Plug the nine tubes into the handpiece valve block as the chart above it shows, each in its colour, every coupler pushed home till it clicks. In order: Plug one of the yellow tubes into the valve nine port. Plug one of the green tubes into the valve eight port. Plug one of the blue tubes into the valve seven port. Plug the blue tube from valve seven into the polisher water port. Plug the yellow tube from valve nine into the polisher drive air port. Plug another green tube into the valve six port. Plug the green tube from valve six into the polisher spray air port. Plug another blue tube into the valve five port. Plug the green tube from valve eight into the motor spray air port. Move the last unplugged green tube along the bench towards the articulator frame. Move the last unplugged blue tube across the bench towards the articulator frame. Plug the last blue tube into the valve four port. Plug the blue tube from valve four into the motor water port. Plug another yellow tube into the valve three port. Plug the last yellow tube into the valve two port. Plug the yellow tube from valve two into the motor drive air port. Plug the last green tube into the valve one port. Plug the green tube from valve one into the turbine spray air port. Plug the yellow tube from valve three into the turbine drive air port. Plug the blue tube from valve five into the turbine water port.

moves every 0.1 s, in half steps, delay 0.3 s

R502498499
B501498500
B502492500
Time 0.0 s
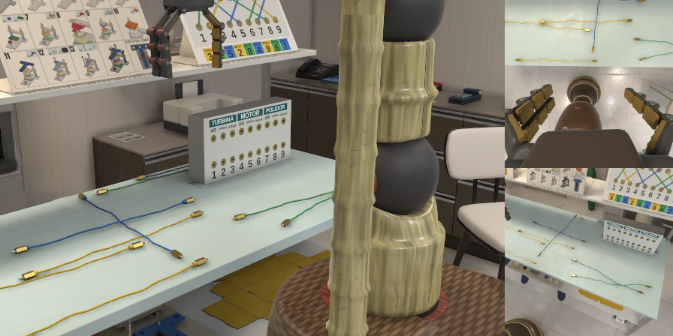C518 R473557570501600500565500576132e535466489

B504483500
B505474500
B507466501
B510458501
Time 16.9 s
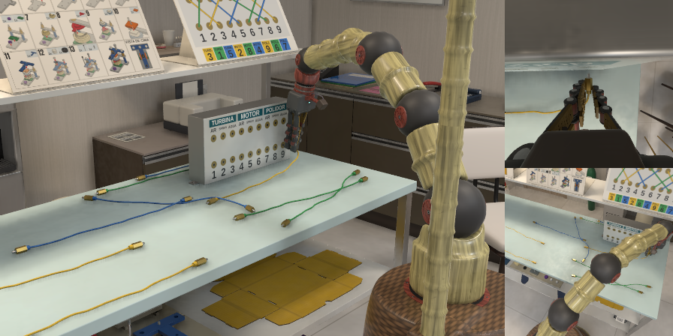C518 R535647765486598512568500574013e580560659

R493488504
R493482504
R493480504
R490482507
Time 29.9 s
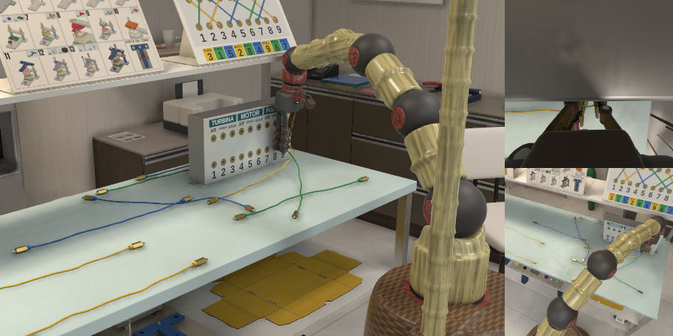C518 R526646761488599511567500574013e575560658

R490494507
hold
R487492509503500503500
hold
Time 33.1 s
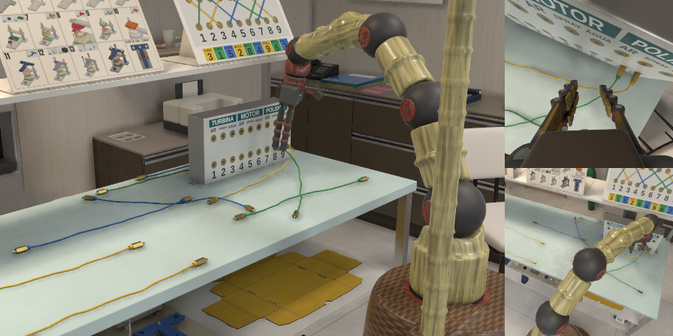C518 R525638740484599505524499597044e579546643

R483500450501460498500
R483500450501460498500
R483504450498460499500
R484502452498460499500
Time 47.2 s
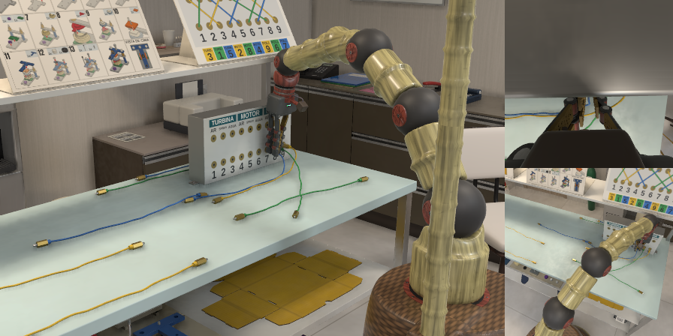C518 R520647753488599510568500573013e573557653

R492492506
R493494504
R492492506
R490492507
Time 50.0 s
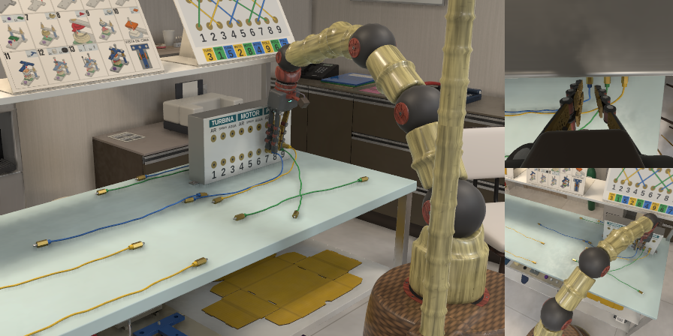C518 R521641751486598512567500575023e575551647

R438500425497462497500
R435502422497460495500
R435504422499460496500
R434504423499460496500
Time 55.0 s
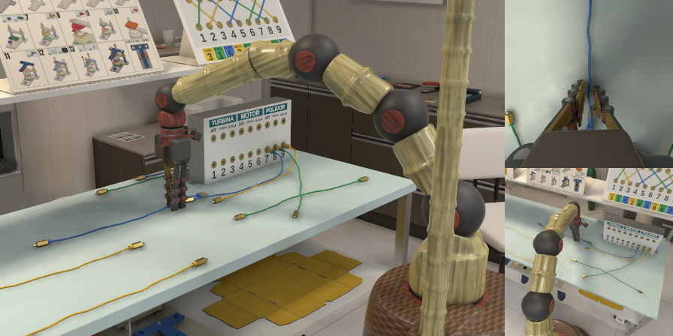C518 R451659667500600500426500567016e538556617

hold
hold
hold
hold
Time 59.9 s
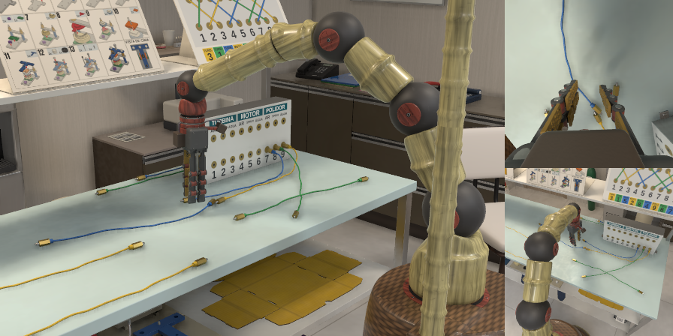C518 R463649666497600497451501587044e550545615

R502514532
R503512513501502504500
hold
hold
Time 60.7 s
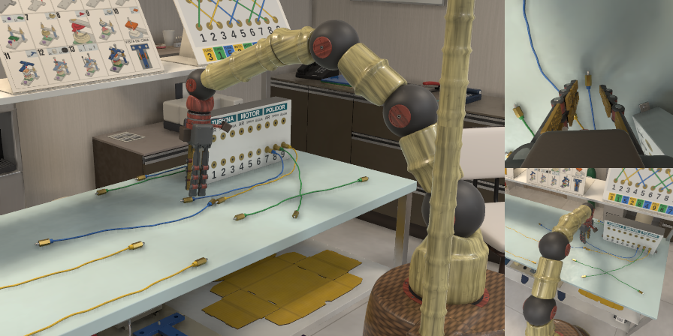C518 R463653679491600496454500589044e549549622

R502516501500504500500
R502516499
R502514499
R502510499
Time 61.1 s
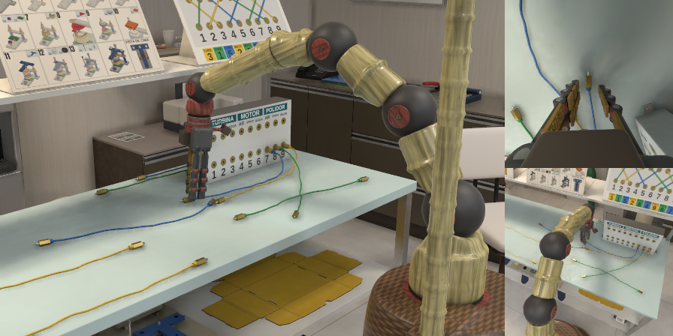C518 R463655679491600495454501589035e548550623

R502506501
R502504501500500500475
hold
hold
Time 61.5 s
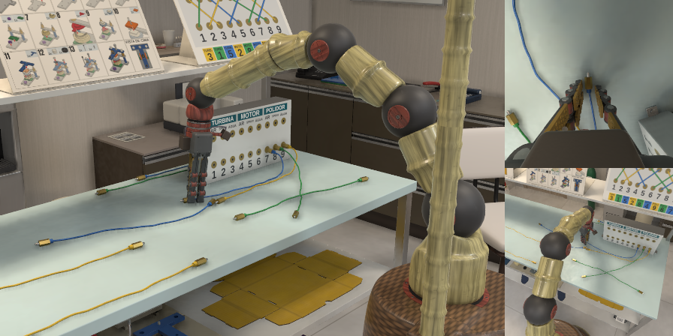C518 R463658679491600496455500590025e547551623

hold
hold
hold
hold
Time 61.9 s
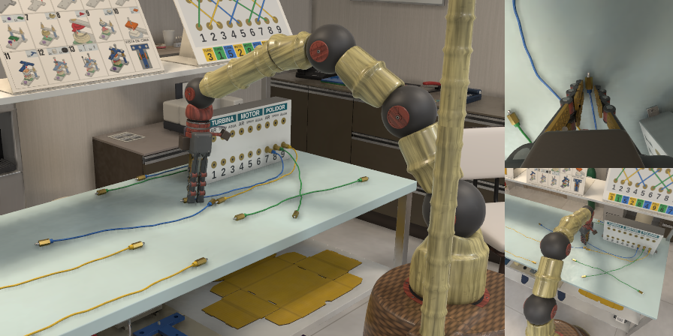C518 R463658679492600495456501590016e547552624

hold
hold
R504502501
hold
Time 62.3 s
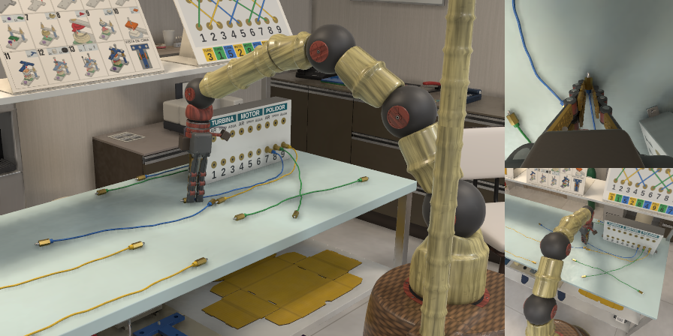C518 R463658679492600495456501590014e547552624

hold
R504494501
R506482502
R514468510500504500500
R527456522499508502500
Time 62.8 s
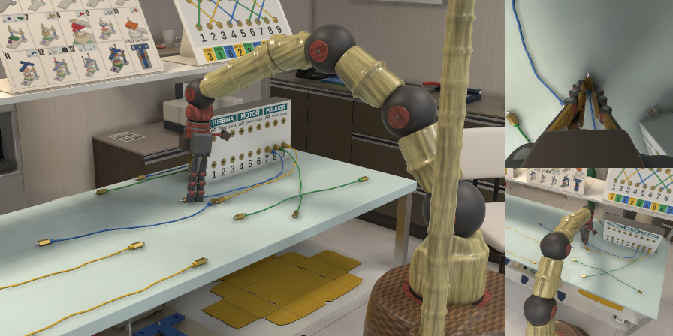C518 R463658679492600495456501590013e547551624

R546456542499516502500
R564458560499524502500
R575460573499530502500
R582462579499532502500
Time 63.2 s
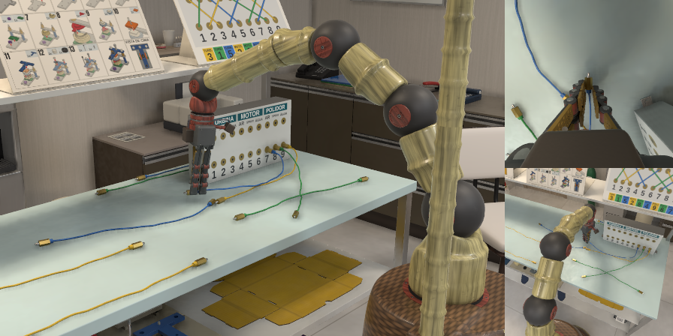C518 R467652684491599496461500592013e552548624

R583464581500532500500
R584464579500532500500
R582464579499532502500
R581462581499532502500
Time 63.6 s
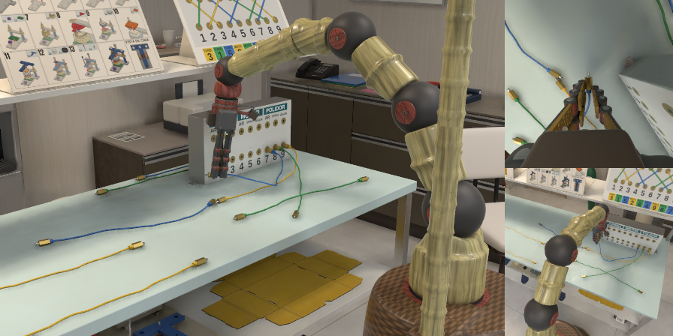C518 R483644699488599497482500598013e561544628

R583462581501532502500
R583464581502532501500
R584464579502534501500
R582464579502534501500
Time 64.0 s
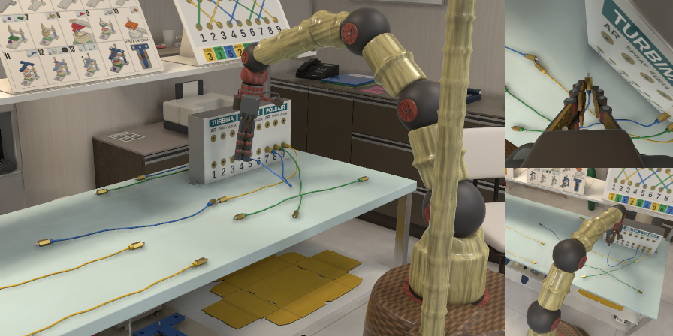C518 R500637716486599500505501600013e569543633

R582464579501532502500
R582464579501532502500
R582464579502532501500
R580464578502532501500
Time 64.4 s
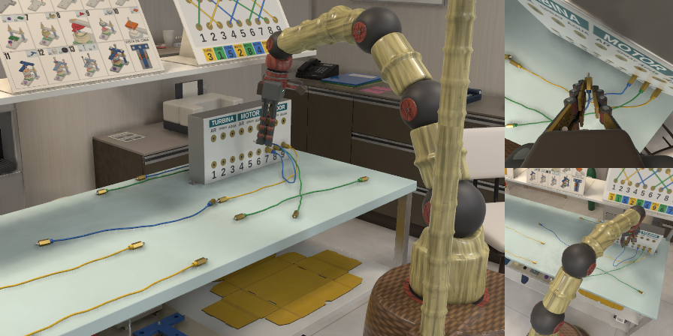C518 R515632731485599503526501597013e574543637

R576468577502534501500
R568476575502534501500
R543492568504530501500
R517510559504526501500
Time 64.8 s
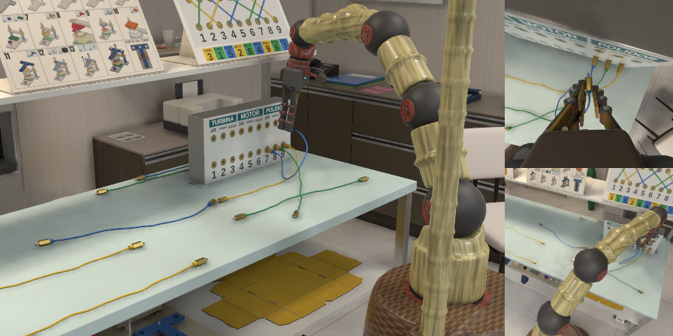C518 R531625748485599507547501588013e581546645

R494520544502520501500
R481520532502512501500
R481512517502506501500
R488502507
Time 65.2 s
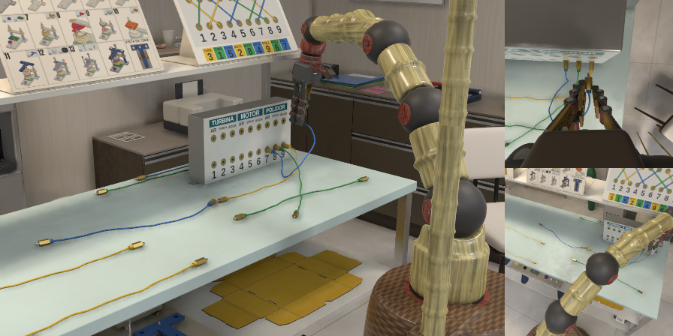C518 R539626763486598511565501576013e582554656

R496496501
hold
hold
hold
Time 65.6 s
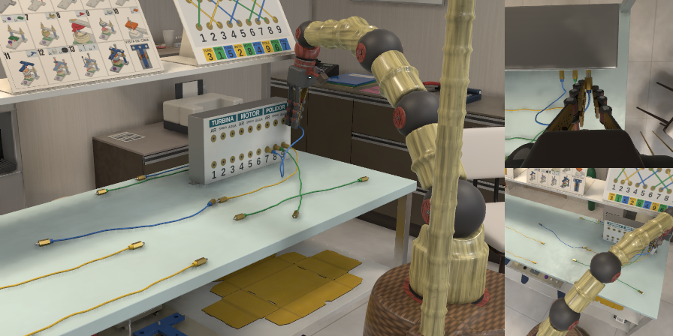C518 R536628766487598512567501574013e580558658

hold
R499496496
R498496493
hold
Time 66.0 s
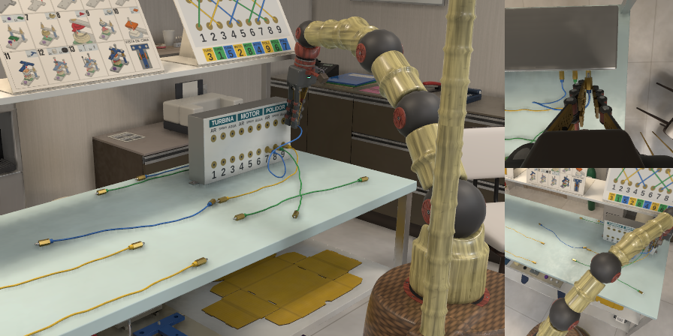C518 R536628766486598512567501574013e580558658

R500496494
hold
hold
hold
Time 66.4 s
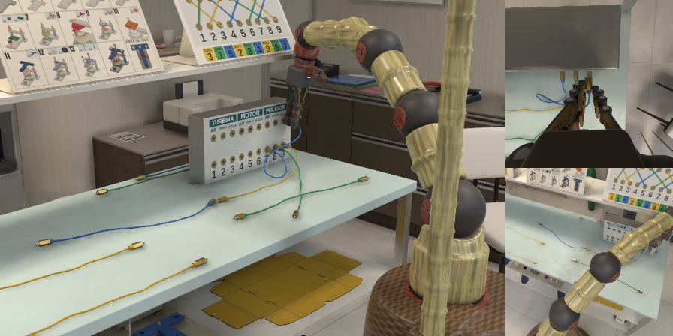C518 R535628765486598512567501574013e580558658

hold
R498494499502500501500
R497492503
R494492507
R492494506
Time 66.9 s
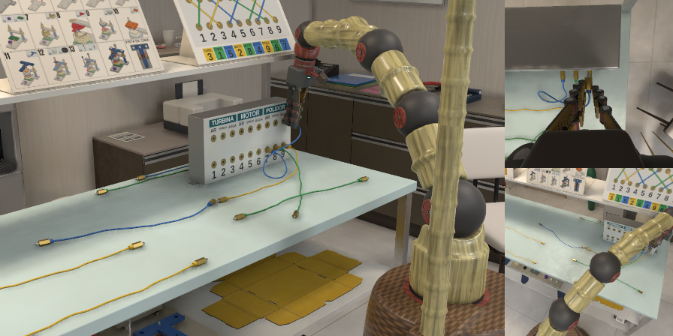C518 R535628765486598512567501574013e580558658

R493490502
R493480502
R493480504
R490482507
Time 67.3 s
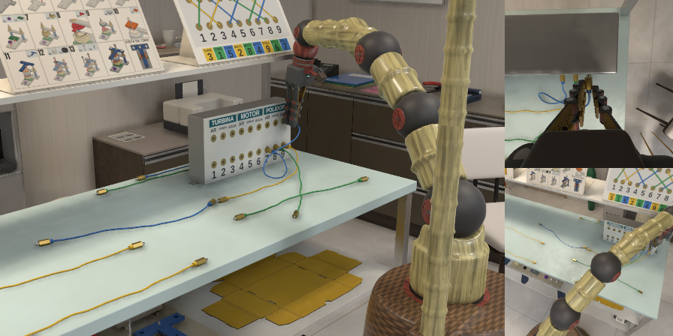C518 R534627767487598512567500574013e579560660

R490484507
R490488507
R490490507
R492490506
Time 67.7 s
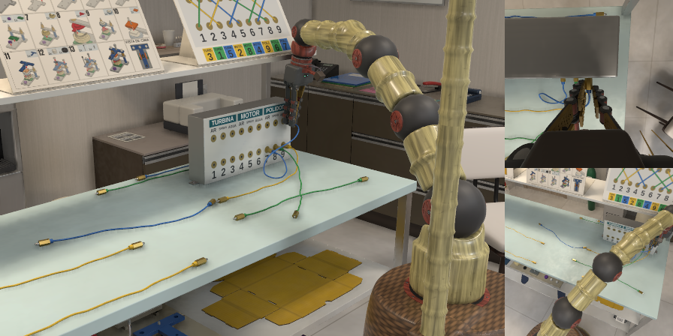C518 R534627767488599510567501574013e578562662

R493492504
R492492506
R490492507
R489492509
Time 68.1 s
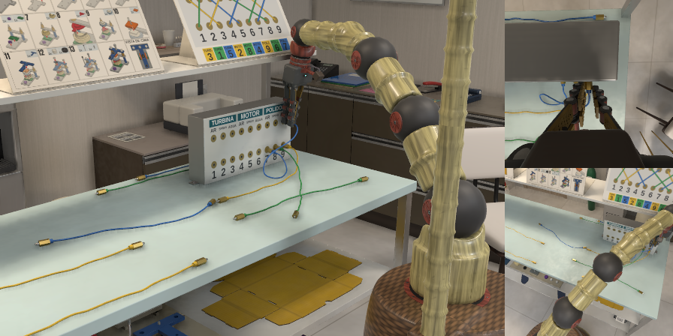C518 R533627768487599511567501574013e578563662

hold
R487490511
hold
R487492511507502504500
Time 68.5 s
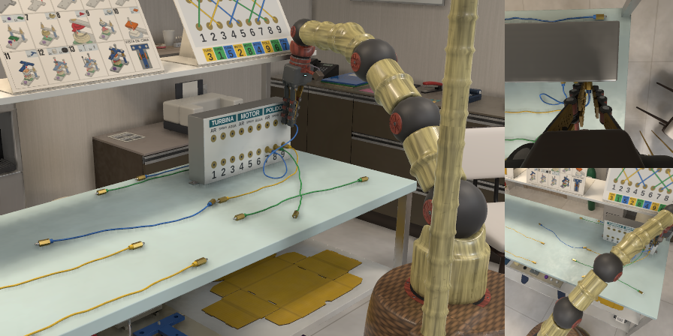C518 R533627768488599510567501574013e577565663

R489492509
hold
hold
R495492503
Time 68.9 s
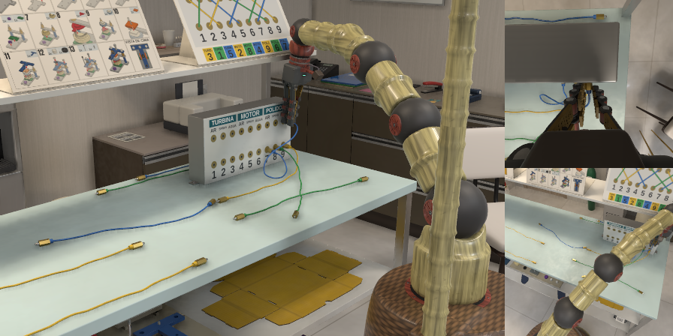C518 R533627768488599510567501574013e577566664

R501494496
R504494495
hold
hold
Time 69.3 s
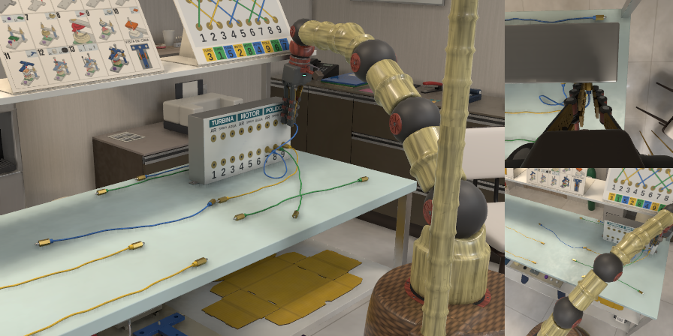C518 R533627768488599511567500574013e577565663

R501492496502500501510
hold
hold
hold
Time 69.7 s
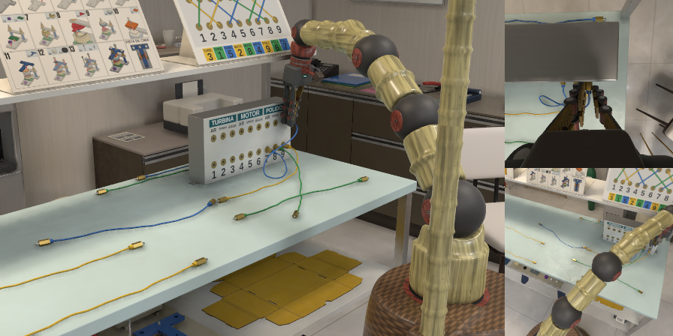C518 R533627768487598512567500574013e578561661

hold
hold
R501496496
R507494491
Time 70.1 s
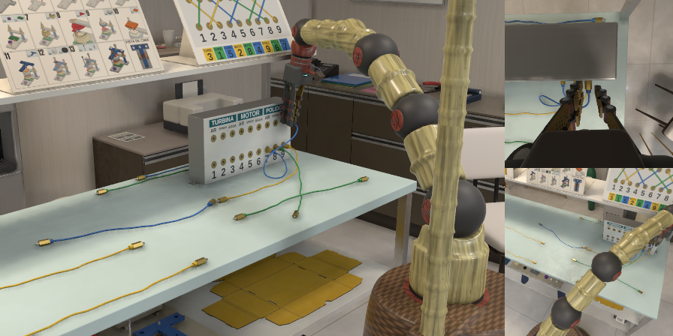C518 R533626768486598513567500574023e579560660

R512490487
R519478476
R522466465500498500521
R516460449498492499500
R499464435498484499500
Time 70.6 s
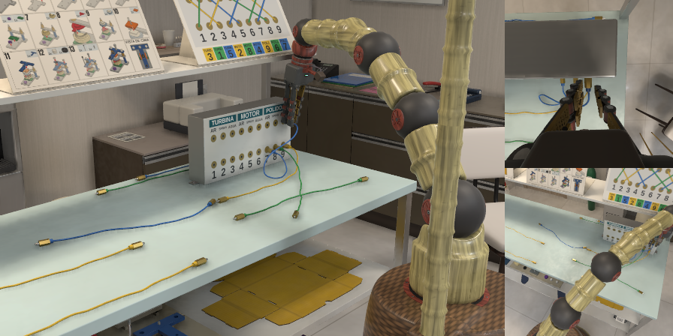C518 R534626767486598513567500574023e579559659

R474476422499474498500
R456490411499466498500
R445502406499462498500
R443510407499460498500
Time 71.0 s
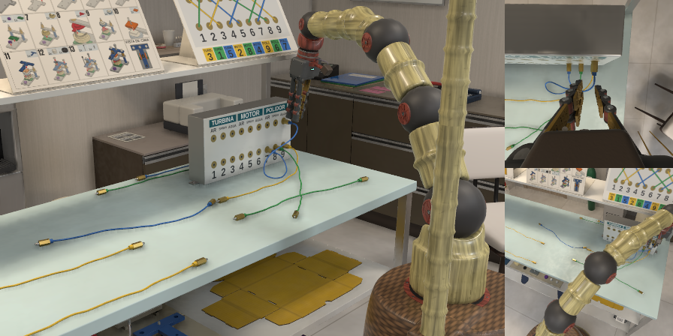C518 R537620758485598512563500578026e582550651

R442520409497458497500
R442530411497458497500
R444540412499460498500
R446544412499460498500
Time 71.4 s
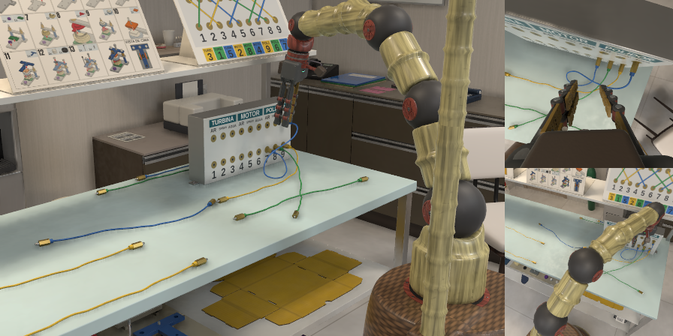C518 R526620740485599508541499591044e581542639

R446546412499460498500
R445544414499460498500
R445542414499460498500
R446540412501460498500
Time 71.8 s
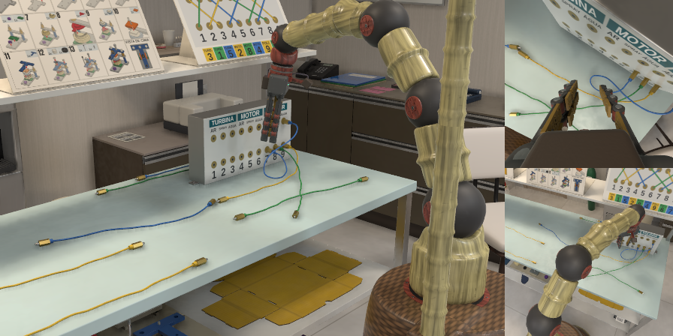C518 R515628722486599503513499599044e577539631

R444538412501460498500
R444532412501460498500
R446532412499458498500
R450532420500460500500
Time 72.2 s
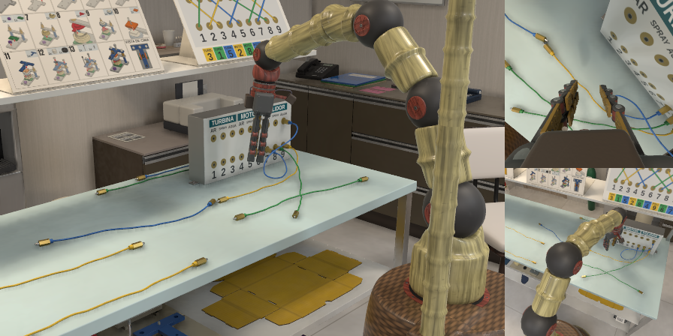C518 R503638705488599499484500599044e572538626

R460534435500462500500
R474534453500468500500
R486528475500476500500
R496518491500484500500
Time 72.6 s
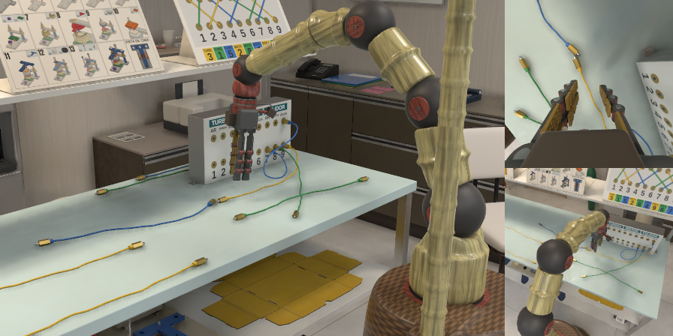C518 R490647685491599496453499589044e566539619

R501508498
hold
hold
hold
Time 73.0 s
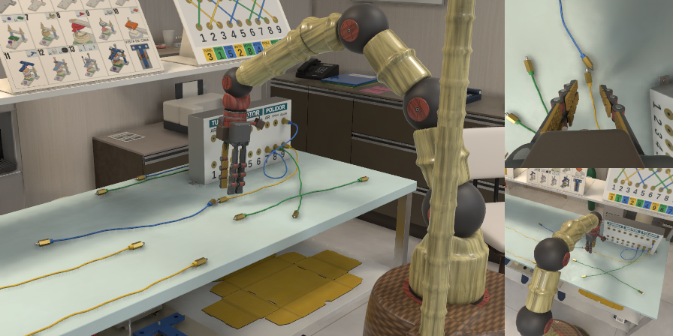C518 R487652681492600495440500580044e563540619

hold
R504496501
R505496504
hold
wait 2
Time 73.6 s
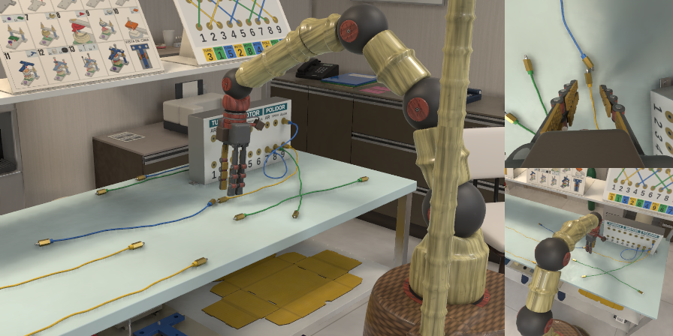C518 R487652681492600495440500580044e563540619

R499502498500494500480
R497508497500488500500
R493514496498486499500
R493518496500486500500
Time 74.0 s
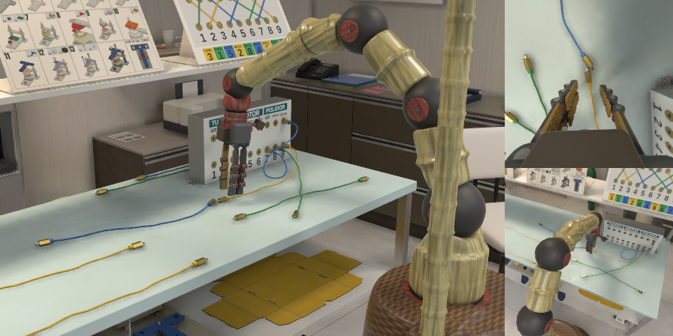C518 R487653681492600494439500579044e563540620

R497518497500490500500
R501516496
R502512499
R502508499
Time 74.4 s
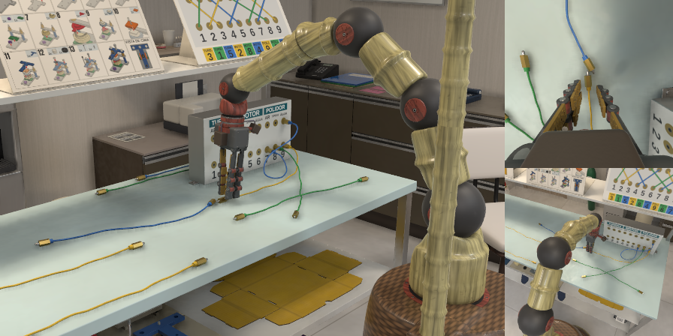C518 R486657680493600493432500573024e561543621

R502504501
R502504501500500500476
hold
hold
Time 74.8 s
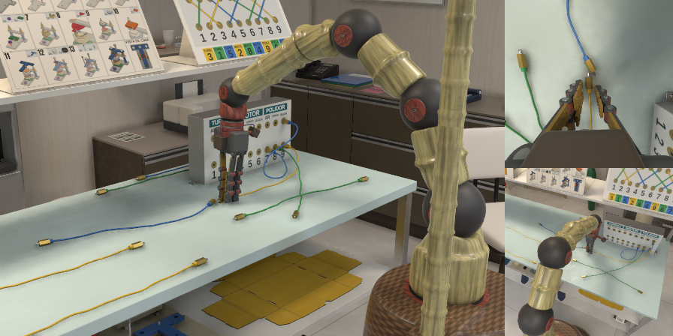C518 R486658680493600493432500573024e560543621

hold
hold
hold
hold
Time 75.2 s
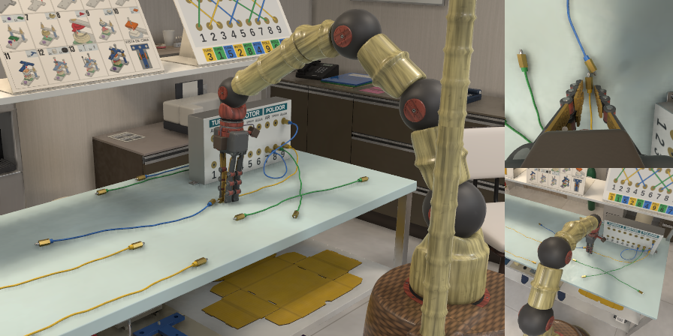C518 R486658680494600493432501573020e560543622

hold
hold
hold
hold
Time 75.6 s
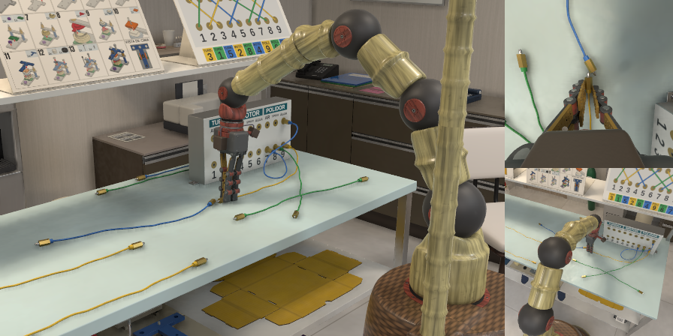C518 R486658680494600493432501573014e560543622

hold
R502492501
R503482503
R510468509499506502500
R517458519499512502500
R530456535499520502500
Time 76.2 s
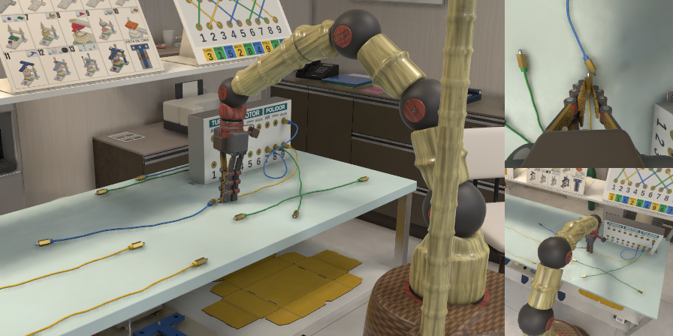C518 R486658680494600493432501573013e560543622

R538456550499528502500
R543458562498536501500
R546460567498540501500
R548460567499540502500
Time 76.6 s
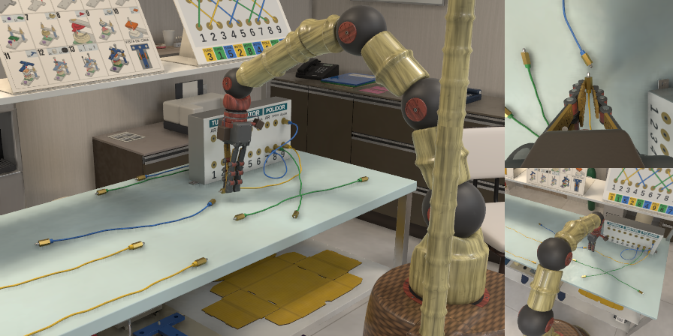C518 R488652684492599494438500578013e564541621

R548456565499540502500
R547450563499540502500
R545448562500540500500
R543448562502540501500
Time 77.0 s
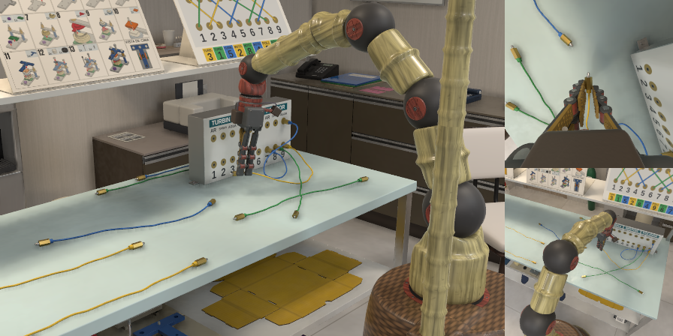C518 R497644697489599495461501592013e569540625

R543448562501542502500
R543448560499542502500
R545450560499540502500
R545456562502540501500
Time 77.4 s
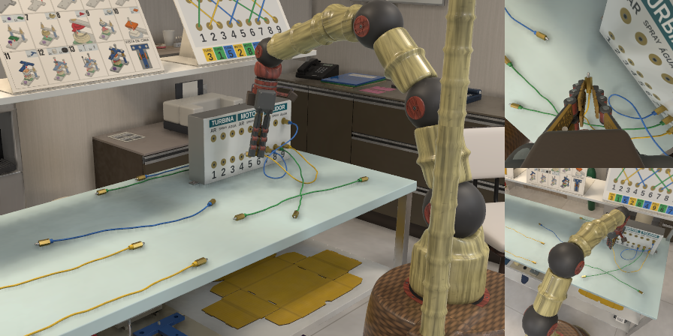C518 R506634711487599498489500599013e574539628

R546464565501540502500
R548474567501540502500
R549482570501540502500
R543492570502540501500
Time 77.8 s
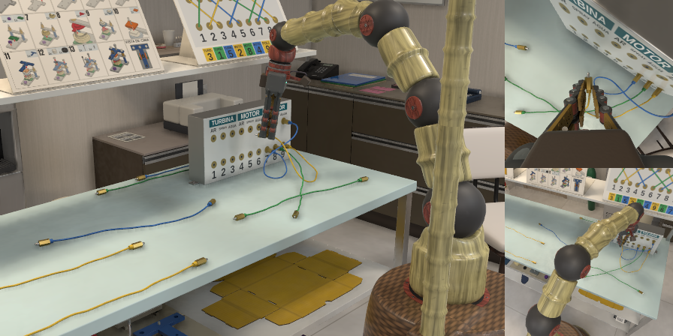C518 R515624724485599502518501598013e578539632

R534500565504540501500
R515514556504538501500
R497522547504534501500
R482524536502524501500
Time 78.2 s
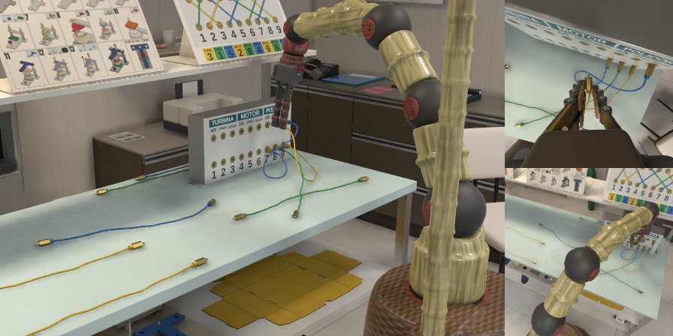C518 R525621738485599506545501589013e580542639

R476520527502516501500
R481512515
R488500507
hold
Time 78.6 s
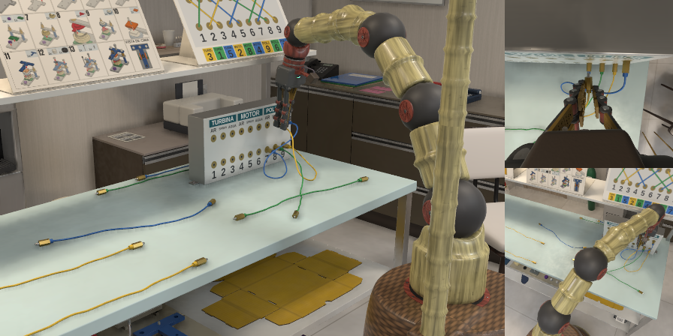C518 R525626750487598511566501575013e577549647

hold
hold
hold
hold
